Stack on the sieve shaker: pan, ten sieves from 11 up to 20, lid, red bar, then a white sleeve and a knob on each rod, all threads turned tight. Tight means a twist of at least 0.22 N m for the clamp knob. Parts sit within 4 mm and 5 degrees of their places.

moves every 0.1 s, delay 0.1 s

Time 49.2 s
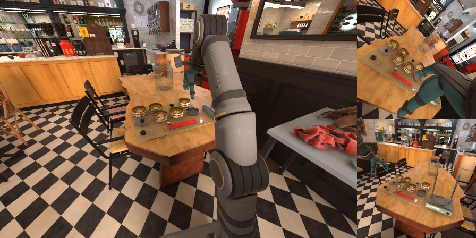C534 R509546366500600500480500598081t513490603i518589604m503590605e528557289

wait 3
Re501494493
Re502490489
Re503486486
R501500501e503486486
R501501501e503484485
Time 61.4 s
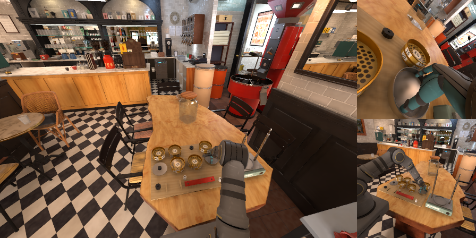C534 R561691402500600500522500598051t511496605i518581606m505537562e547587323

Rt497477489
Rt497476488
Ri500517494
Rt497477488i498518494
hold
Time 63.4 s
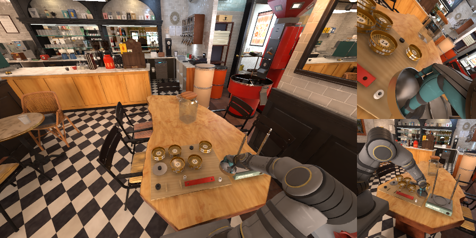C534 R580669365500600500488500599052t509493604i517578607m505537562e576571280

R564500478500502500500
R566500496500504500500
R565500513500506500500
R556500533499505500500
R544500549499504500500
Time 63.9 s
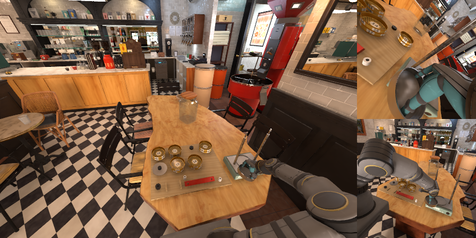C534 R607669364499600500493500600052t509493604i517578607m505537562e584581277

R526499561
R511500563
R501507550
R497513533501500499500
R497513516
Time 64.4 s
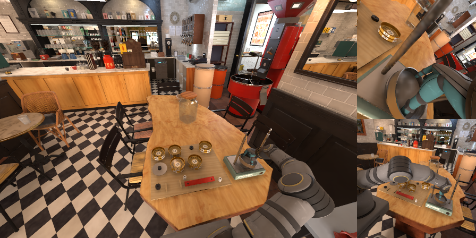C534 R614671385499600499495501600052t509493604i517578607m505537562e585593296

hold
hold
hold
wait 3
R499498501
hold
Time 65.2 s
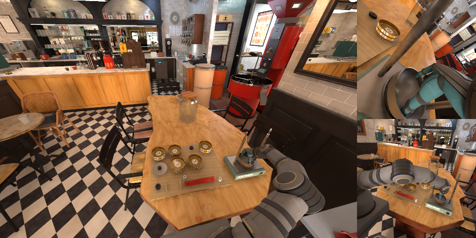C534 R613673387500600500495500600052t509493604i517578607m505537562e585594297

hold
hold
R499501500502500495500
R498503500504500490500
R498504501506500485500
R498505501506500485500
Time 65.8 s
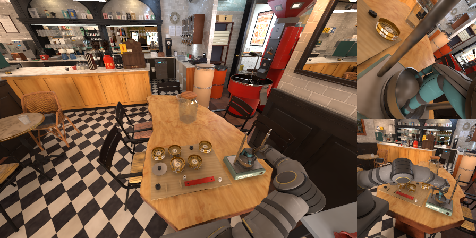C534 R613674387507600503495497600052t509493604i517578607m505537562e584592296

R499505501504500489500
R499506500
R500506500
R500507500
R500506501
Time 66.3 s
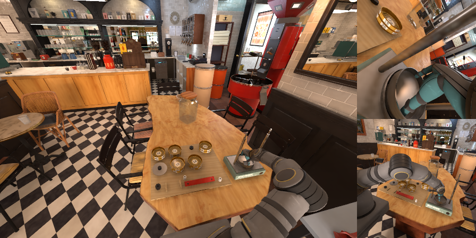C534 R613676388518598507494494600052t509493604i517578607m505537562e583590297

R500505500
R500503500
hold
hold
R500500500t503502501i496503498
R500499500t503504501i496501498
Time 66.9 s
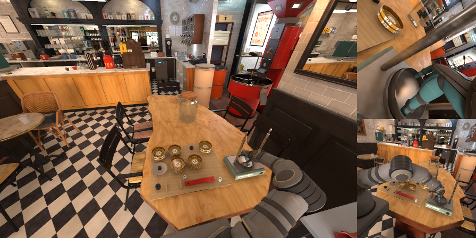C534 R613678388518598507494493600052t509493604i517579607m505537562e584591297

hold
R499496501t502504500i499500499
R499487500i500499499
R500476497t501503500
R501469483t500505501i500494501
